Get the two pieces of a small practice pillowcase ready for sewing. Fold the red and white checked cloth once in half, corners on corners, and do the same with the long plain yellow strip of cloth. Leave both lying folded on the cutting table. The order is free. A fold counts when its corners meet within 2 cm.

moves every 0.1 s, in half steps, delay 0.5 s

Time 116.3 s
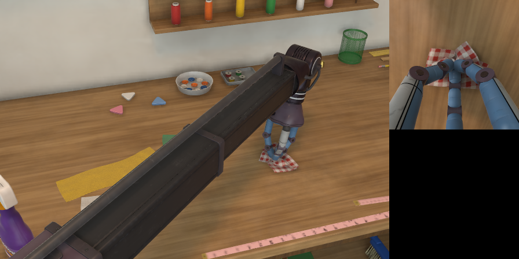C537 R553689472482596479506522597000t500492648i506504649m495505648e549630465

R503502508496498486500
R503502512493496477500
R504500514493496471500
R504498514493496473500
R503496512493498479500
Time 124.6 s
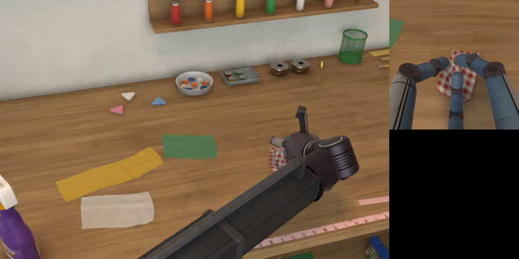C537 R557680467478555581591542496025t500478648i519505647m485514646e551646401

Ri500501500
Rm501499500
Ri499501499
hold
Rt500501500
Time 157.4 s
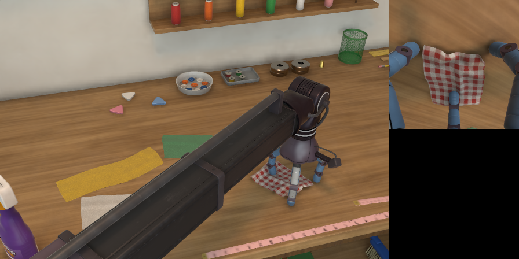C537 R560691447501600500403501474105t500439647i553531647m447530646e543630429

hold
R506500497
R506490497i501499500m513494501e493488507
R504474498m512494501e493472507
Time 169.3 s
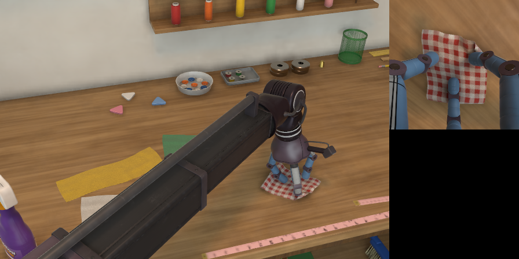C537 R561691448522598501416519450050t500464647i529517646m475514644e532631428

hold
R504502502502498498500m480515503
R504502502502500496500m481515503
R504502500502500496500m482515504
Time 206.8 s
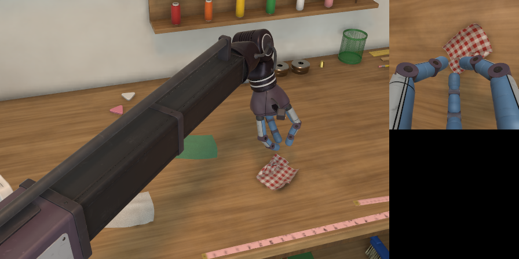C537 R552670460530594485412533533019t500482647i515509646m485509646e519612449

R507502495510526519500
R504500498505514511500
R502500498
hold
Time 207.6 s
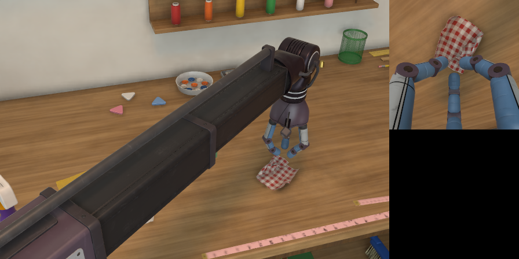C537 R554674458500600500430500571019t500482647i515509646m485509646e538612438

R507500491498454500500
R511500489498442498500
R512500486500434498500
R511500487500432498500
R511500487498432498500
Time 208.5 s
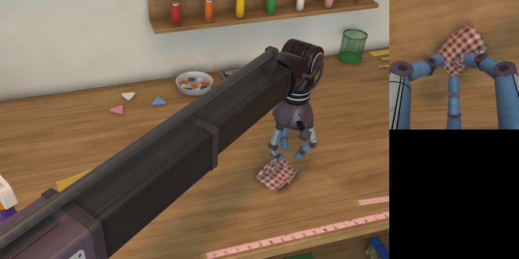C537 R556674455501600499407501537032t500476647i521512646m479512646e540612437

R507500491498458500500
R504500496498476500500
hold
hold
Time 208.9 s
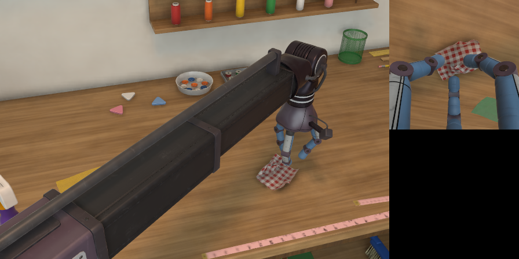C537 R558674453502600498400502493032t500476647i521512646m479512646e541612435

hold
R500504500
R500516500e498516498
R500534500e498532498
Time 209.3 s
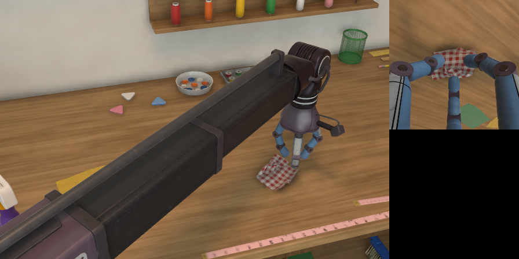C537 R559674451502600498405501469032t500476647i521512646m479512646e542612433

R500552500e500546498
R500564500e500552498
R500564500e500552498
R500562500e500552498
R500556500e498552500
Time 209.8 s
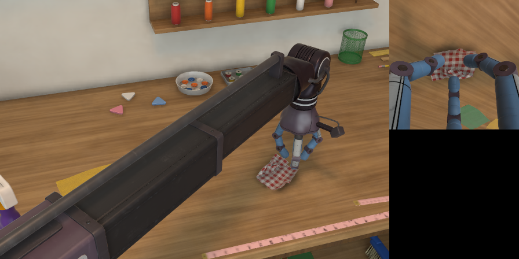C537 R559676451502600498405501469032t500476647i521512646m479512646e542613433

R500540500e498540500
hold
hold
hold
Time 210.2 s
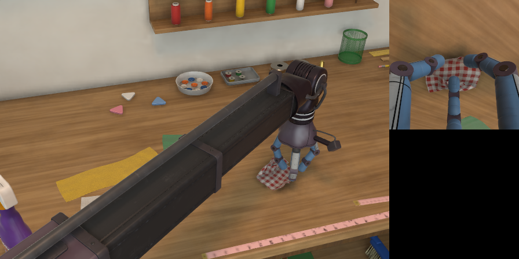C537 R559685451502600498405501469032t500476647i521512646m479512646e542623433

hold
Rm498502502
Rt500505500i496498500m502499501
hold
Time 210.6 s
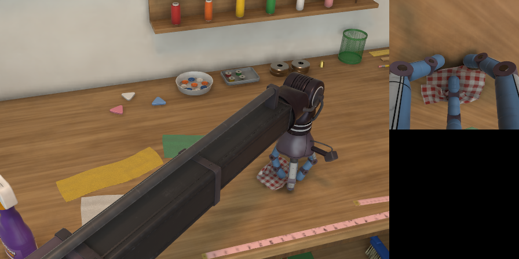C537 R559692451502600498405501469032t500476647i521512646m480511645e542630434

Rt500505500m503499501
Rt500505500i496498500m503499501
Rt500505500m503499501
Rt500505500i496498500m503499501
Rt500505500i496498500m503498501
Rt500505500i496498500m503498501
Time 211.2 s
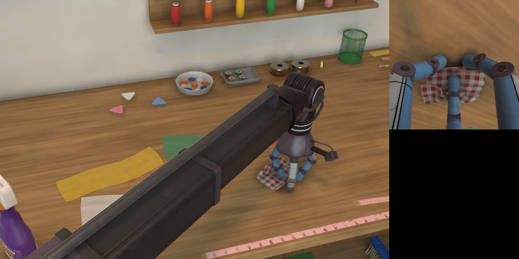C537 R559692451502600498405501469026t500480647i518510646m481510646e542630433

Rt500505500i496498500m503498501
Rt500505500i496498500m503498501
Rt500505500i496498500m503498501
Rt500505500i496498500m504498501
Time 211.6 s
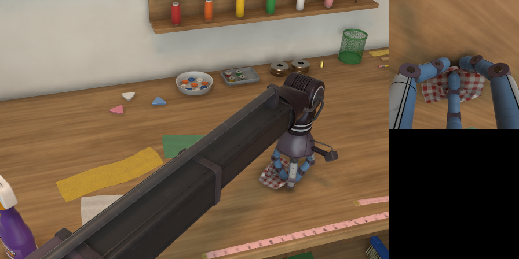C537 R559692451502600498405501469016t500485647i515508646m485508646e542630433

Rt500505500i496497500m504498500
R500502500t500507499i495497500m499500500
Rt500503498i494497499m500500499
Rt500502498i493496499
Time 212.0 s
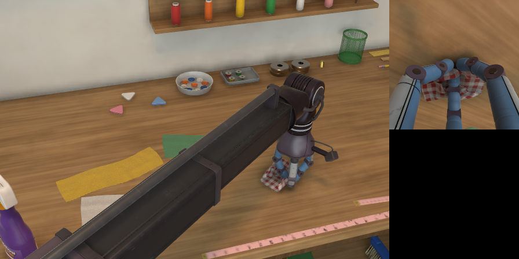C537 R559692451502600498405502469005t500491647i510506646m490505646e542630433

Rt500501499
R500502502500498500500t500510495i489494493m510494494
Rt500522487i476487481m525487483
Rt500532477i466481465m535481468
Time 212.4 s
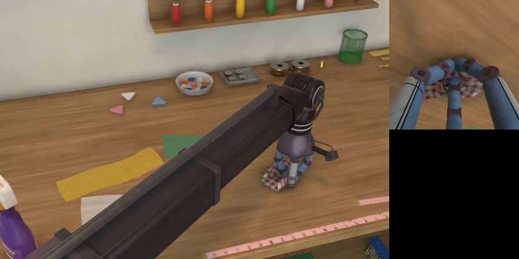C537 R560691451503600498405502469001t500493648i508504648m491505647e542630433

R500502504t500532476i464480463m536480466
Rt500532476
Rm535480467
hold
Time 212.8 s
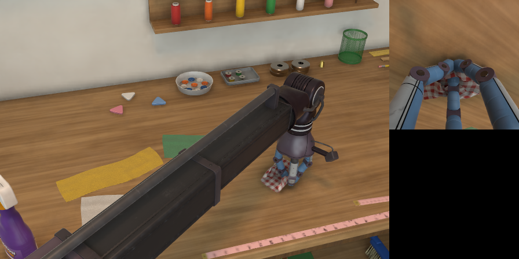C537 R559691451502600498405501469000t500493648i505502648m490505647e542630433

hold
hold
hold
hold
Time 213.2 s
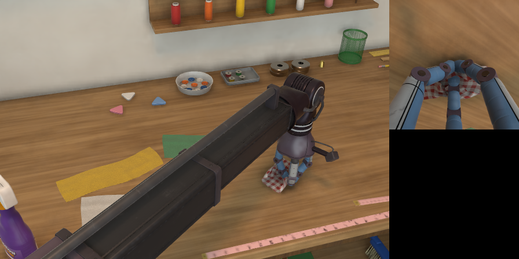C537 R560691451503600498405502468000t500495647i505503647m491505646e542630433

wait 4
R498500504
R498492504e498492500
R498478504e498478500
R500460500i465479463e500462500
R500444500e500452498
R500434500e500448500
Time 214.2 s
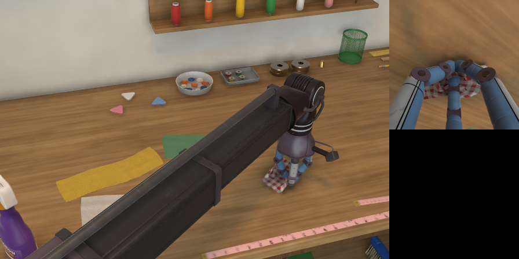C537 R560691451503600498405502468000t500495647i505503647m491505646e542630433

R500434500e498448500
R500436500e500448500
R500436500e500448498
R500436500e500448500
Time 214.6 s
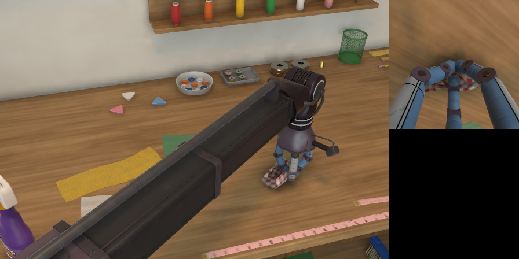C537 R559687451502600498405502468000t500495647i505504647m491505646e542627434

R500438500e500448500
R500446500e500448498
R500464500e500464498
hold
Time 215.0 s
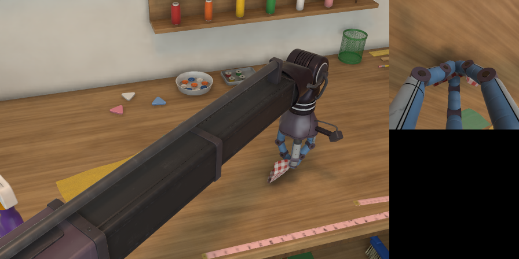C537 R559677451503600498405502468000t500496646i504504647m491505646e542616434

hold
hold
hold
hold
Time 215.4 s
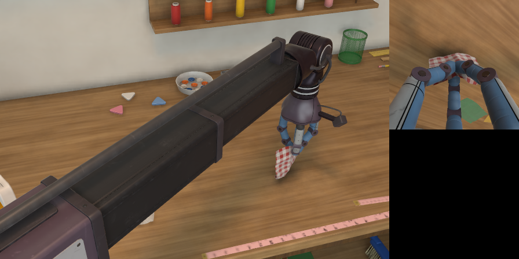C537 R559667451502600498405502468000t500496646i504504647m491505646e542606434

hold
hold
hold
hold
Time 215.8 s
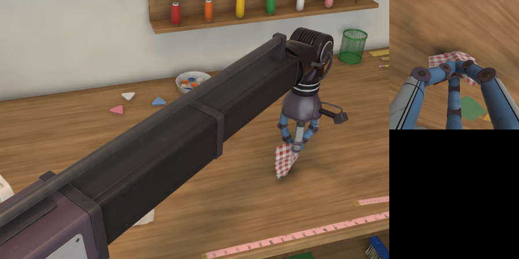C537 R559666451502600498405502468000t500496646i504504647m491505646e542604433

hold
hold
hold
hold
hold
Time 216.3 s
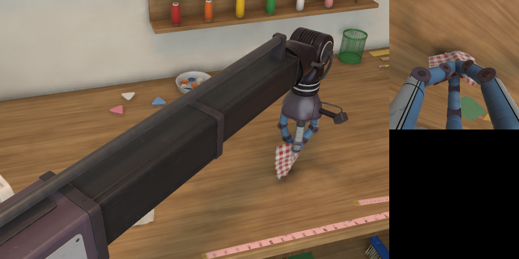C537 R559666451502600498405502468000t500496646i504504647m491505646e542604433

hold
hold
hold
hold
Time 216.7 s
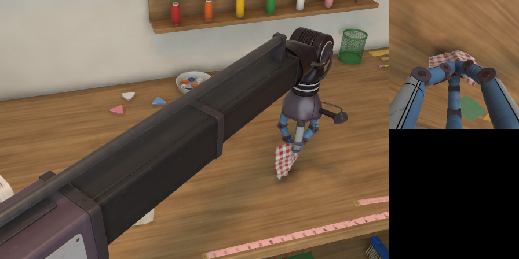C537 R559666451502600498405502468000t500496646i504504647m491505646e542604433

hold
hold
hold
hold
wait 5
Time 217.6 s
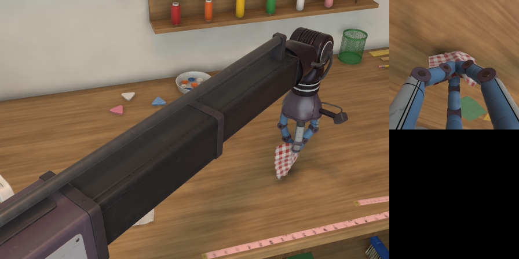C537 R559666451502600498405502468000t500496646i504504647m491505646e542604433

hold
hold
hold
hold
hold
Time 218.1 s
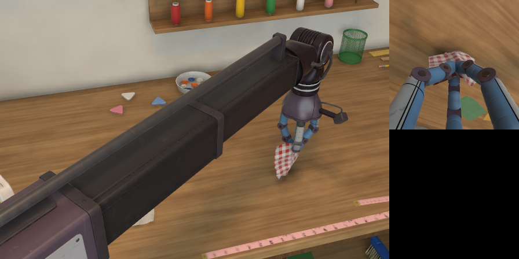C537 R559666451502600498405502468000t500496646i504504647m491505646e542604433

hold
hold
R496500502505500505500
R493498505509500511500
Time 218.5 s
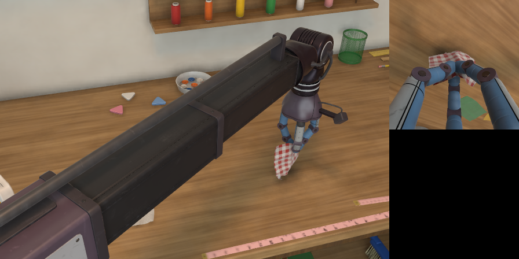C537 R559666451502600498405502468000t500496646i504504647m491505646e542604433

R487498508516500518500
R483494512521500524500
R480492515523500527500
R482486514523500527500
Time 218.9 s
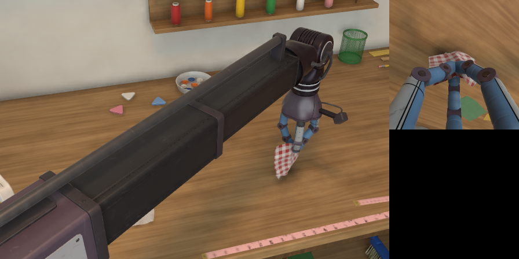C537 R559666451502600498405501468000t500496646i504504647m491505646e542604433

R479482513523500527500
R479478513523500527500m536479466
R479474513523500527500
R480470515524500529500
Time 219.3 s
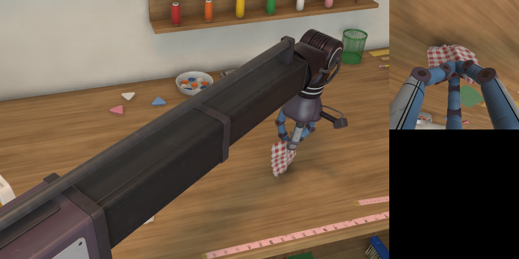C537 R556665454490599509405494468000t500496646i504504647m491505646e545604430

R480466515524500529500
R480460515524500529500
R481458512525500527500
R480456515523500527500
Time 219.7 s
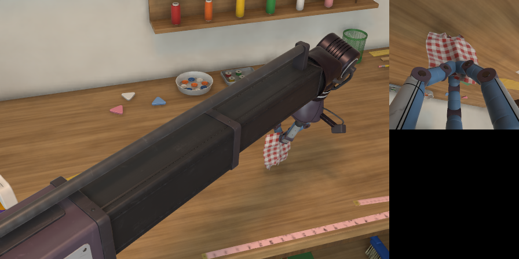C537 R552662456473593524408482466000t500496646i504505647m490505647e550604425

R481460512521500524500
R487468508514500518500
R495480505509500511500
R498492502
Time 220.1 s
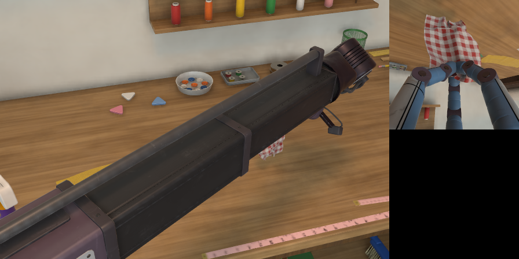C537 R548655460457582538412471463000t500497646i504506647m490506647e556604420

hold
hold
hold
R500508500e500508498
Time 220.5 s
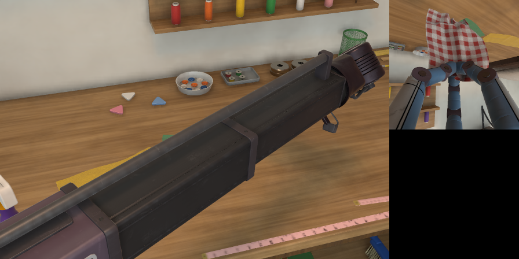C537 R544648462447571547416465459000t500497646i503506647m490505647e558604416

R500522500e500522498
R500540500e498538500
R500556500e496548500
R500566500e494552503
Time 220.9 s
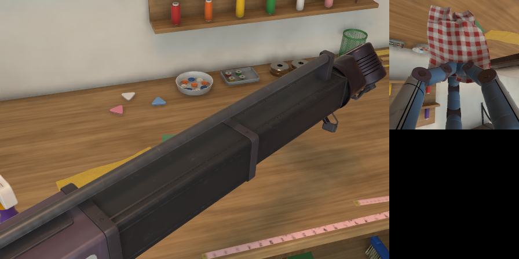C537 R544647462446570548416464458000t500497646i503507647m490505647e559604416

R500566500e494552503
R500560500e496552500
R500552500e500550498
R500538500e504544496
